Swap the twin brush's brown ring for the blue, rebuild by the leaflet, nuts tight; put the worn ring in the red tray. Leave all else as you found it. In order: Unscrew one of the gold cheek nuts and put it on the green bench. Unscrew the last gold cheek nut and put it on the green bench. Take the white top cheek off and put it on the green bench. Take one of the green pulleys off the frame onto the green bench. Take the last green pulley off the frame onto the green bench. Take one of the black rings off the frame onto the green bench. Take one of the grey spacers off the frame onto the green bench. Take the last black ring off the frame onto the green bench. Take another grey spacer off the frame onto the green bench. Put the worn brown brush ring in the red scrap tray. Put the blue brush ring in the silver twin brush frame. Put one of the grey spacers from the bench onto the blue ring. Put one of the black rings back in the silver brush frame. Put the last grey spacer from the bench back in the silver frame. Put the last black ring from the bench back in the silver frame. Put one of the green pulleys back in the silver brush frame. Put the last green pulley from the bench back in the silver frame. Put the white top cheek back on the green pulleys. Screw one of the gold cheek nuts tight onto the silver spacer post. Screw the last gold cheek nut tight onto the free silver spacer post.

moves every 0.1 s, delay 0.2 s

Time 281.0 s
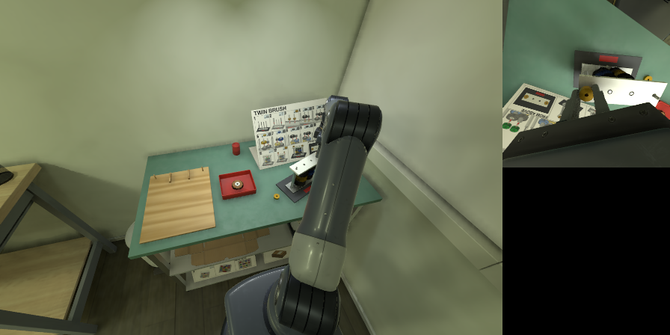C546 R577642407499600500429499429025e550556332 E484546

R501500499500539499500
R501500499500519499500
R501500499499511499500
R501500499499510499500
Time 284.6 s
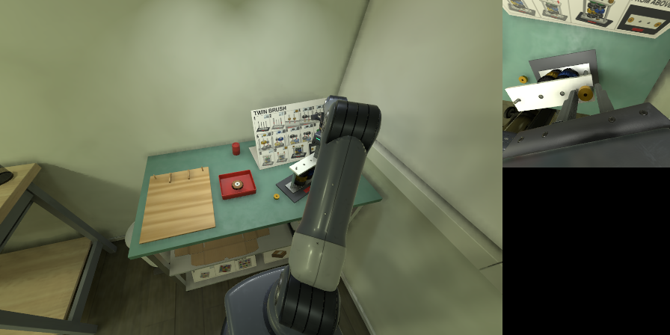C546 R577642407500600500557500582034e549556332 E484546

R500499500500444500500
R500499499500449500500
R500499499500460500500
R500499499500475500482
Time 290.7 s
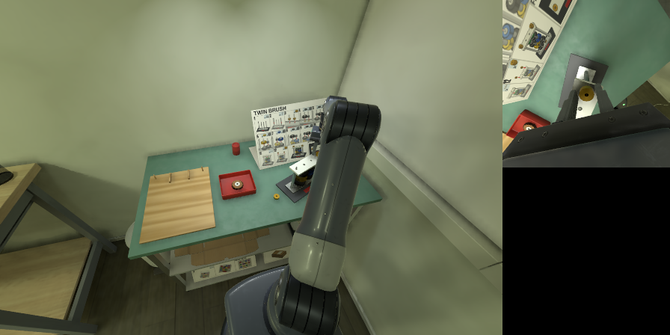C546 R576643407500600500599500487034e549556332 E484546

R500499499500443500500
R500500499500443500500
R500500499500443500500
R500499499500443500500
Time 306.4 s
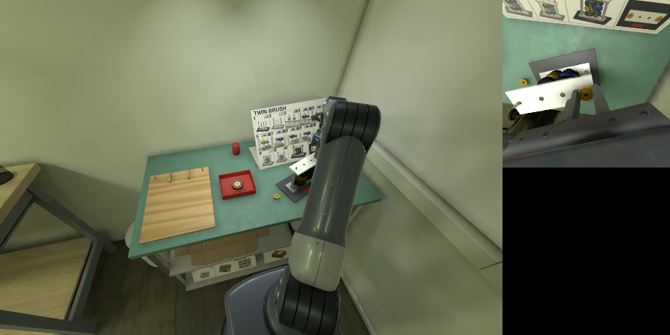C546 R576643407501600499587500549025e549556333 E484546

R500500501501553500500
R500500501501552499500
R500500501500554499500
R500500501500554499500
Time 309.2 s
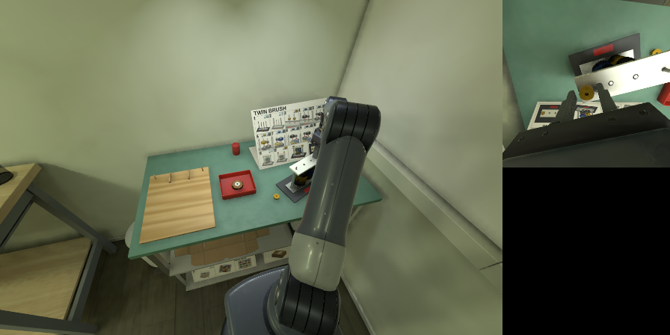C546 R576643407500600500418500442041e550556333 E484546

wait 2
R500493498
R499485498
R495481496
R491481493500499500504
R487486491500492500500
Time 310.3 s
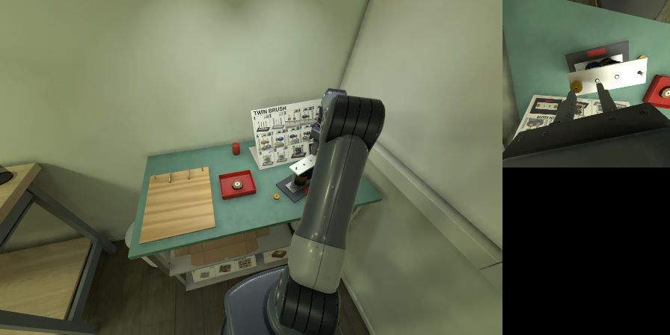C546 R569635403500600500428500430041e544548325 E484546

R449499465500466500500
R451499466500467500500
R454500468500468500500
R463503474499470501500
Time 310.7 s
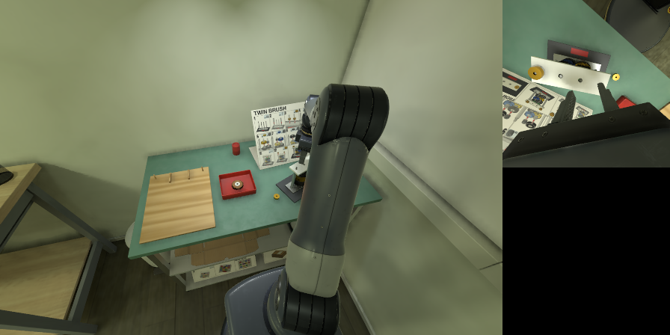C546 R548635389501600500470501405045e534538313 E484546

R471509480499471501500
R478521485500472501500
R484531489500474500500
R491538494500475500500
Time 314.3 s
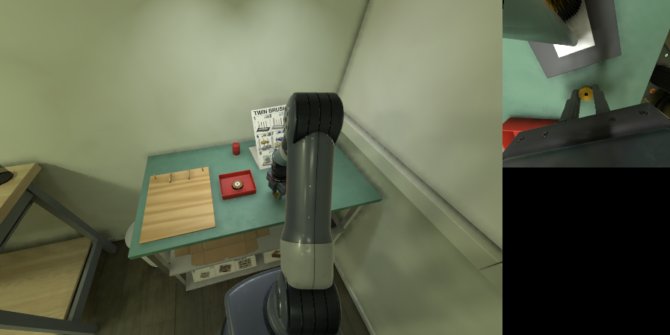C546 R530675377500600500557500417026e528547326 E484546

R500466499
R500476500500498500500
R501483500500494500500
R501486500500481501500
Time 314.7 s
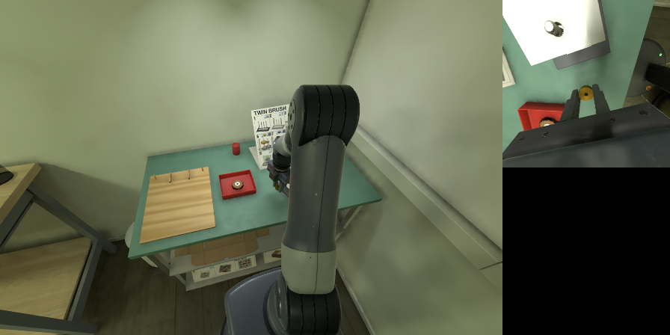C546 R529660377500600500557500418026e528541318 E484546

R500484499500467501500
R500481499500456500500
R500478500500450500500
R500478500500447500500
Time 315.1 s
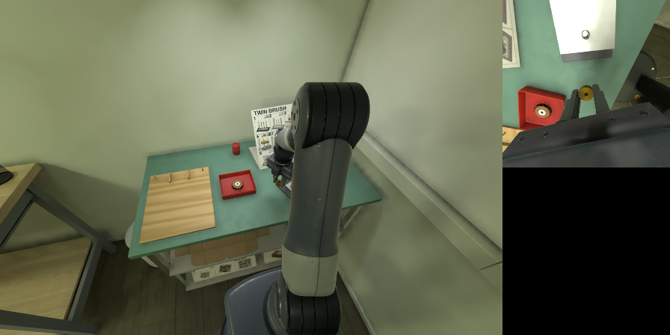C546 R529653377500600500583500444026e528538313 E484546

R501477499500446500500
R501477499500446500500
R501478500500446500500
R503482501500449500500
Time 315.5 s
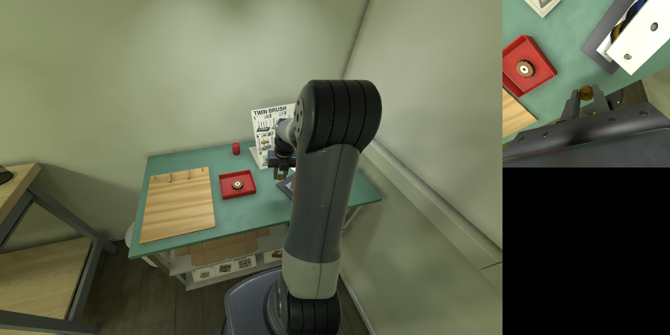C546 R530643377500600500598500521026e528535307 E484546

R505485503500451500500
R509489505500450500500
R513492507500449500500
R517496509500447500500
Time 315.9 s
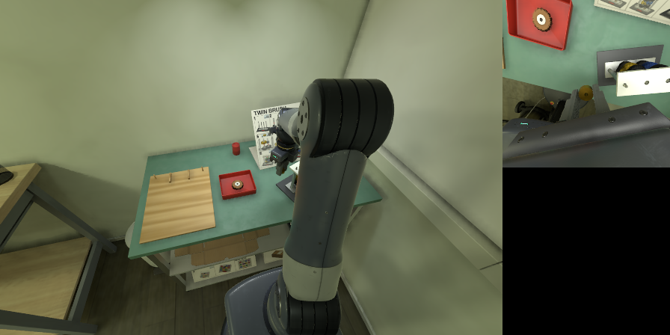C546 R531636378500600500555500584026e529534305 E484546

R518499510500447500500
R520499511500446500500
R520499511500447500500
R519500510500450500500
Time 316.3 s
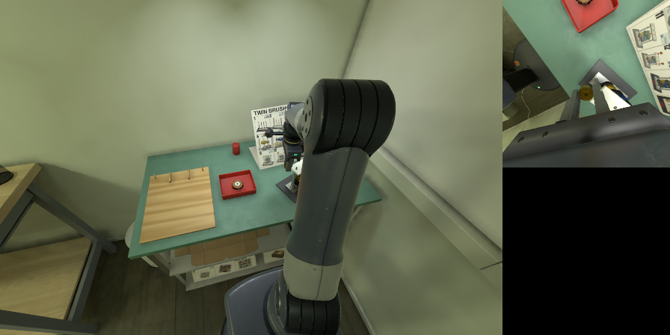C546 R538634382500600500478500598026e532536309 E484546

R516500509501455500500
R511500506501464500500
R506501503500474500500
R505504502500485500500
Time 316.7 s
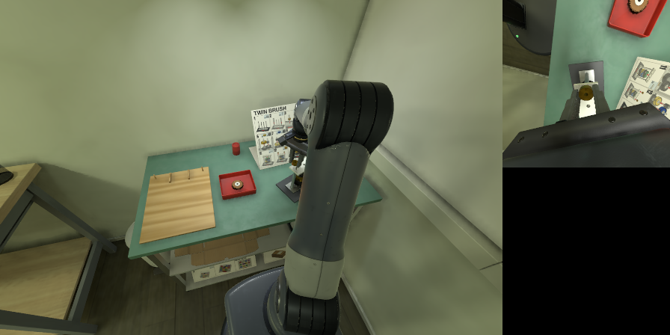C546 R546635386500600500419500559026e534538312 E484546

R504508502500494500500
R503509501
R501508500
R500505499
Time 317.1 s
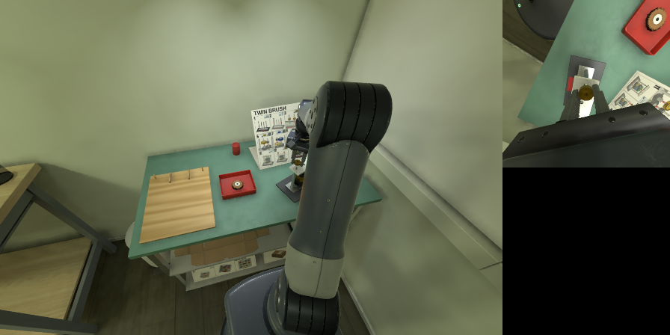C546 R548637387500600500409500542026e535539315 E484546

hold
hold
hold
R500500499
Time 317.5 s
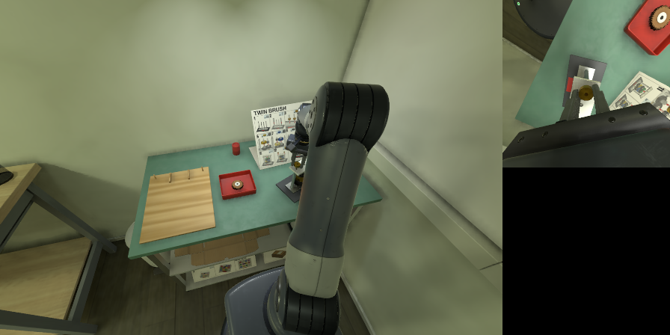C546 R548639387500600500409500542026e535540315 E484546

R500501499
R501503499
R501504499
R500504500
R500504499
R500503499
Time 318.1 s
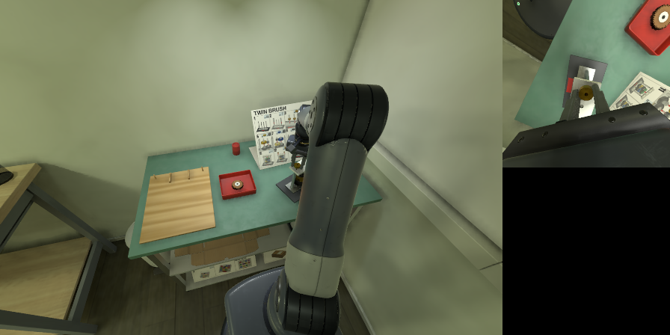C546 R548641387500600500409500542026e535540316 E484546

R500503499
R500502499
R500501499500499500500
hold
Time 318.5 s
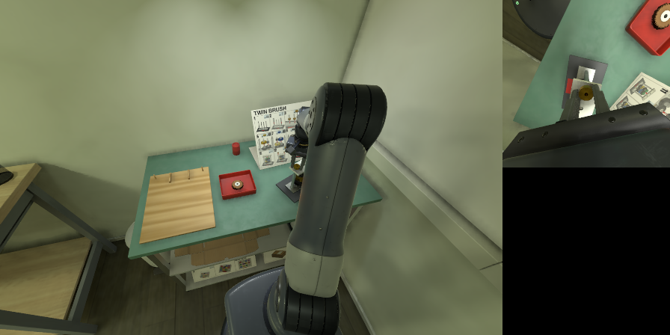C546 R548642387500600500409500542026e536540316 E484546

R500501499500500500500
hold
R500501499500506500500
R500501499500518500500
R500501499500533500500
R500501499500548500500
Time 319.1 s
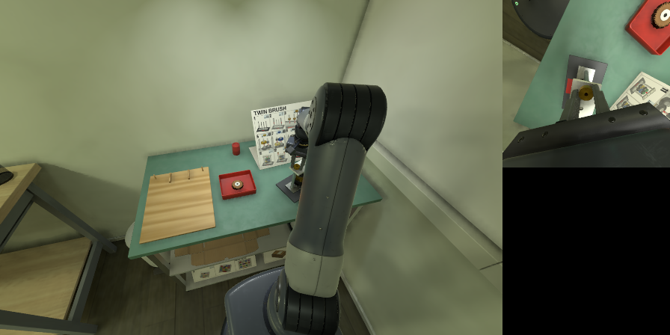C546 R548642387500600500412500548026e536540316 E484546

R500501499500556500500
R500501499500558500500
R500501499500559500500
R500501499500560500500
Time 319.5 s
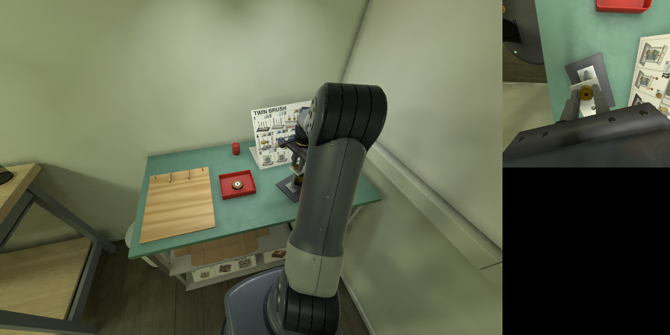C546 R548642387500600500466500594026e536540316 E484546

R500501499500558500500
R500501499499558500500
R500501499499560500500
R500501500500560500500
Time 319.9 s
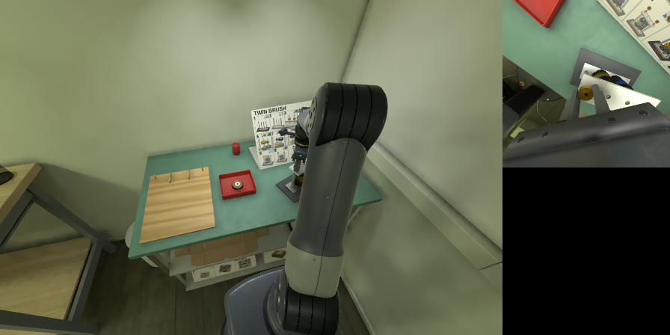C546 R548642387500600501551500586026e536540316 E484546

R500501500500558500500
R500501500500558500500
R500501500500558500500
R500501500500560500500
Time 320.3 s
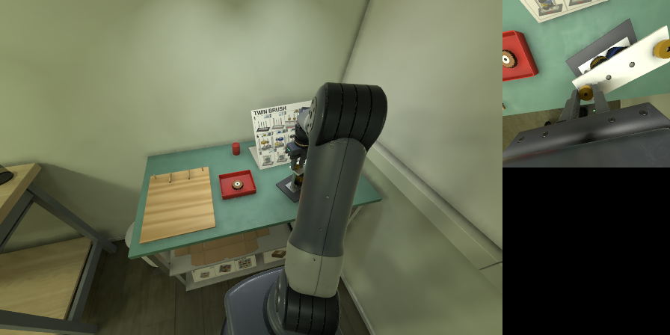C546 R549641386500600501599500515026e537539315 E484546

R500501500500560500500
R500501500500559500500
R500501500500559500500
R500501500500559500500
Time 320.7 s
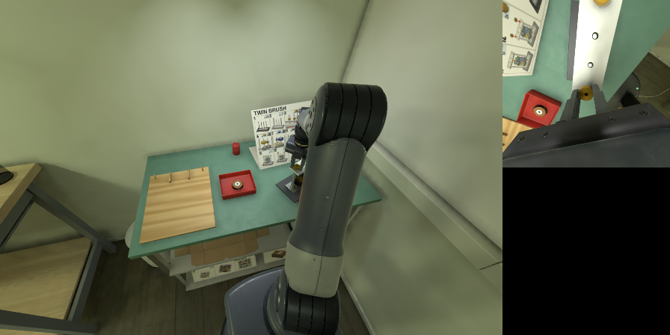C546 R549641386500600501574500433026e537539315 E484546

R500501500500560500500
R501501500500559500500
R501501500500559500500
R501501500500559500500
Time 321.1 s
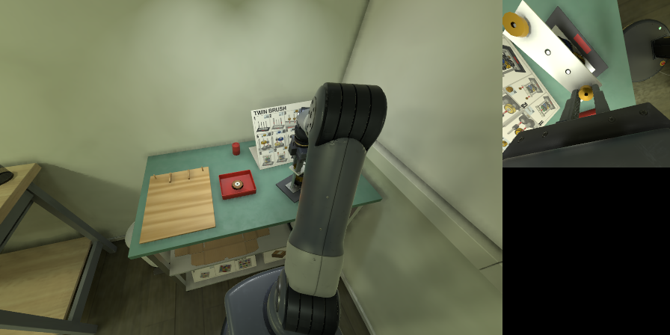C546 R549641386500600501494501400026e537539315 E484546

R501501500500559500500
R501501499500559500500
R501501499500552500500
R500501499500540500500
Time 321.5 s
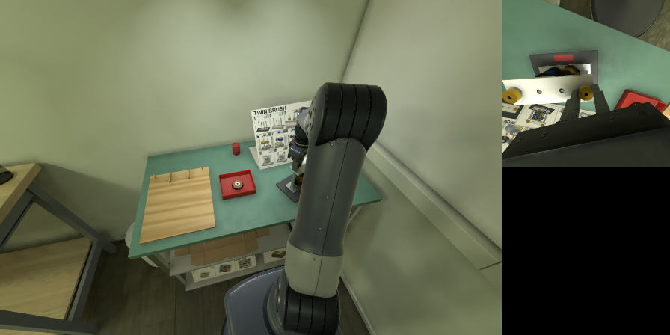C546 R548642388500600500418500442026e536540316 E484546

R500501499500526500500
R500501499500511500500
hold
hold
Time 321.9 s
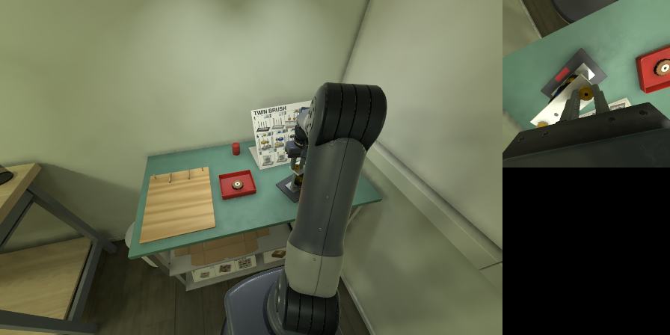C546 R548642387500600500401500490026e535540316 E484546

R500499499
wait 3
R500500499500500500514
R500500499500500500509
hold
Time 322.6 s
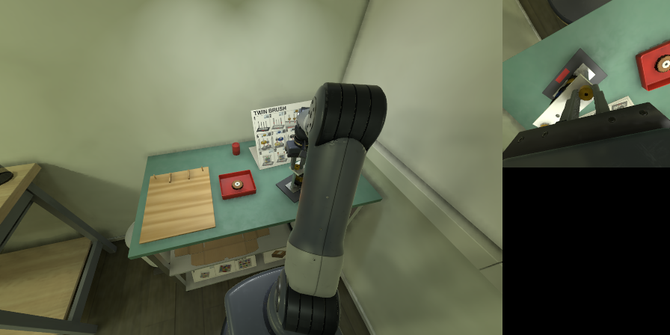C546 R548643387500600500400500490029e535540316 E484546

R500499500
R500499500500499500500
R500500499500491500500
R501501499500479500500
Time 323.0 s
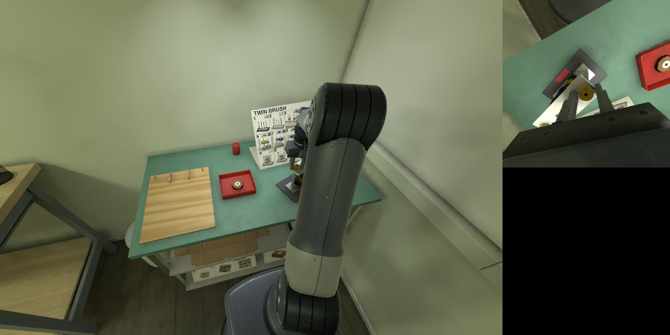C546 R548643387500600500401500490035e535540316 E484546

R501501499500463501500
R500500500500450501500
R500499500500445500500
R500499499500442500500
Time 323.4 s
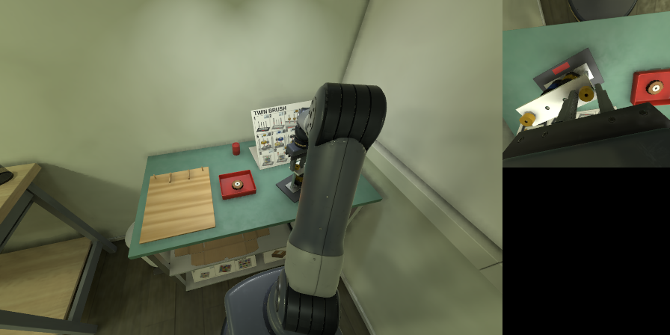C546 R548643387500600500419500442035e536540317 E484546

R500499499500443500500
R500499499500443500500
R500500499500444501500
R501500499500443501500
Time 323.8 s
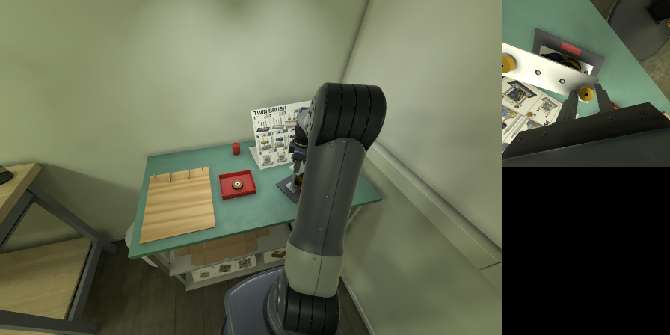C546 R548643387500600500493500400035e535540316 E484546

R501499500501443500500
R500499500501442500500
R500499499500443500500
R500500499500443500500
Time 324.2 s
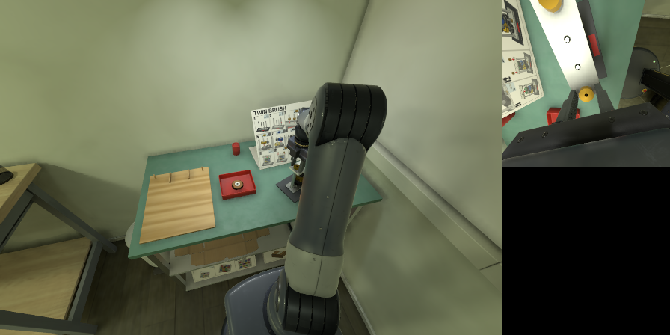C546 R548643387500600501572501431035e536540316 E484546

R500500499500443500500
R500499499500443500500
R500499500500443500500
R500499500500444500500
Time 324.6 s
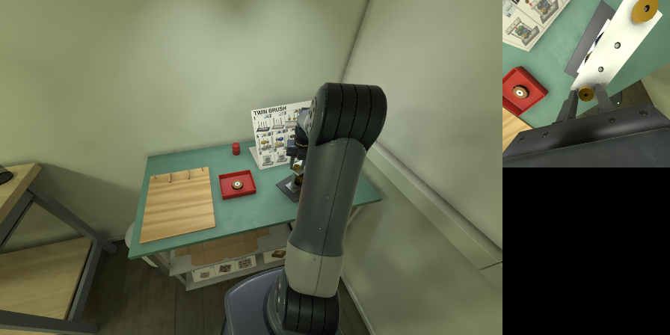C546 R548643387500600500599500511035e536540316 E484546

R500500499500443500500
R500500499500442500500
R500499499500444500500
R500499500500443500500
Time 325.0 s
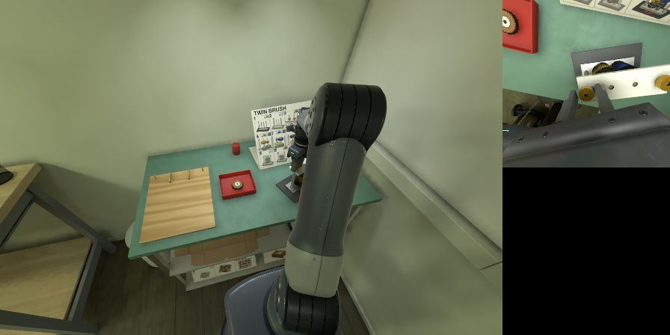C546 R548643387500600500556500583035e536540316 E484546

R501499500500443500500
R501500499500443500500
R500500499500452500500
R500499499500464500481
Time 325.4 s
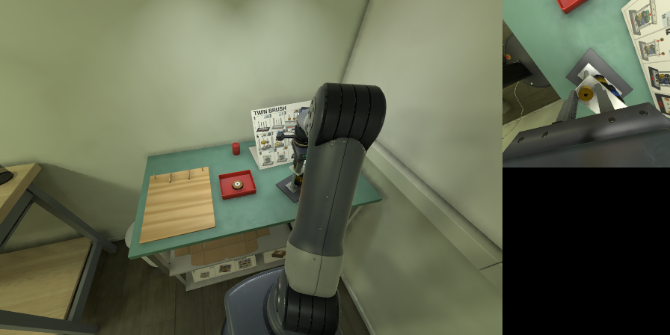C546 R548643387500600500473500596035e536540317 E484546

R500499499500480501500
hold
hold
hold
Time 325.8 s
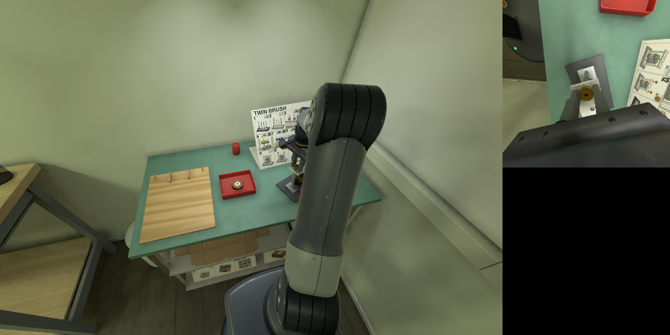C546 R548643387500600500442500581026e536540317 E484546

hold
R500499500501512500500
R500499500501526500500
R500500500500541500500
R500500500500551500500
